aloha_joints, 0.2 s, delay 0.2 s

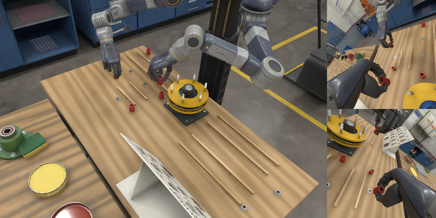R joints 59 70 -76 90 89 -72 -34, 510 -210 142, 0 0 -100, 51 86 0, 17, tips 15 30 124, 23 62 125, 6 62 125, -10 43 56, -22 42 51. L joints 34 79 -70 96 81 -73 -2, 489 32 219, 1 0 -100, -49 87 -1, 17, tips 15 -30 124, 24 -62 125, 6 -62 125, -10 -43 56, -22 -41 51. Torso joints 621. Base. Camera 1191 560 896, -58 -42 -70, -61 79 4
[0.590, 1.383, -1.228, 1.683, 1.416, -1.273, -0.026, 0.18, 0.015, -0.030, 0.124, 0.024, -0.062, 0.125, 0.006, -0.062, 0.125, -0.010, -0.043, 0.056, -0.022, -0.041, 0.051, 1.024, 1.218, -1.319, 1.567, 1.560, -1.259, -0.599, 0.18, 0.015, 0.030, 0.124, 0.023, 0.062, 0.125, 0.006, 0.062, 0.125, -0.010, 0.043, 0.056, -0.022, 0.042, 0.051, 0.621, 0.000, 0.000, 0.000]

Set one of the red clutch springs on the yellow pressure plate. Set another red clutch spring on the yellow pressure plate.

[0.782, 1.359, -1.202, 1.850, 1.453, -1.330, -0.008, 0.03, 0.016, -0.042, 0.121, 0.023, -0.056, 0.123, 0.006, -0.056, 0.123, -0.010, -0.044, 0.056, -0.021, -0.041, 0.051, 0.920, 1.243, -1.311, 1.721, 1.632, -1.316, -0.590, 0.02, 0.015, 0.043, 0.120, 0.023, 0.057, 0.123, 0.006, 0.056, 0.122, -0.010, 0.043, 0.056, -0.022, 0.042, 0.050, 0.623, 0.000, 0.000, 0.000]
